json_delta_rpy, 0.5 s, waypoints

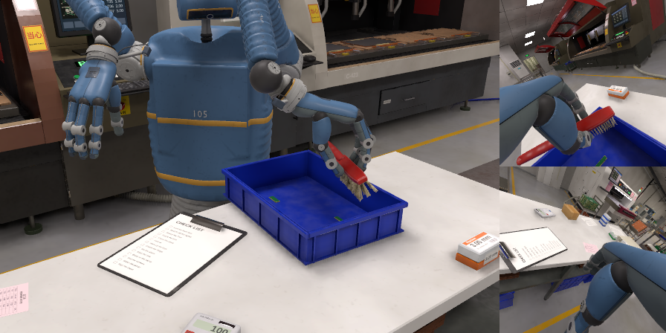R 571 -158 198, 0 0 -100, 100 0 0, 154, tips 26 -17 196, 37 167 198, 7 168 200, -22 168 194. L 591 526 175, 5 29 -96, 30 -92 -26, 32, tips 27 -46 197, 37 -104 199, 7 -104 199, -22 -102 194. Camera 1810 494 676, -91 -17 -39, -18 98 -1

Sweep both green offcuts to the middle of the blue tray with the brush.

{"right": {"position": {"x": 0.4, "y": -0.2, "z": -0.3}, "thumb": {"thumb_x": -0.1, "thumb_y": 0.0, "thumb_z": 0.0}}, "left": {"position": {"x": -0.8, "y": 0.5, "z": -98.9}, "rotation": {"roll": -1.2, "pitch": 2.5, "yaw": 1.9}, "grip": 0.11, "thumb": {"thumb_x": -2.6, "thumb_y": -24.1, "thumb_z": -7.0}, "index": {"index_x": -0.2, "index_y": 15.8, "index_z": -4.7}, "middle": {"middle_x": -0.2, "middle_y": 7.4, "middle_z": -3.3}, "ring": {"ring_x": -0.2, "ring_y": 4.4, "ring_z": -1.8}}}
